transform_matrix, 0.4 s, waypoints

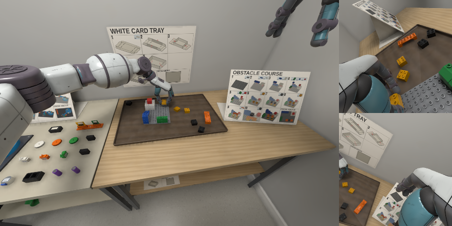R 601 -297 467, 0 0 -100, 100 0 0, 119, tips 21 -14 152, 30 130 154, 6 130 155. L 866 58 65, 0 0 -100, -10 99 0, 26, tips 21 -35 153, 30 -80 155, 6 -82 154. Base. Head 2 41. Camera 246 2 504, 75 2 -66, 3 -100 0
right matrix: 0.000 1.000 -0.001 0.601 1.000 0.000 0.000 -0.297 0.000 -0.001 -1.000 0.467; gripper: 0.119; thumb: 0.021 -0.014 0.152; index: 0.030 0.130 0.154; middle: 0.006 0.130 0.155
left matrix: -0.995 -0.104 0.003 0.866 -0.104 0.995 0.004 0.058 -0.003 0.003 -1.000 0.065; gripper: 0.026; thumb: 0.021 -0.035 0.153; index: 0.030 -0.080 0.155; middle: 0.006 -0.082 0.154
base: 0.000 0.000 0.000
head: 0.032 0.720

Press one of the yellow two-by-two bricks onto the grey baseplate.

right matrix: 0.000 1.000 0.000 0.601 1.000 0.000 0.000 -0.296 0.000 0.000 -1.000 0.468
left matrix: -0.995 -0.100 0.004 0.866 -0.100 0.995 -0.006 0.058 -0.004 -0.006 -1.000 0.051; gripper: 0.011; thumb: 0.024 -0.063 0.144; index: 0.030 -0.060 0.148; middle: 0.006 -0.074 0.151
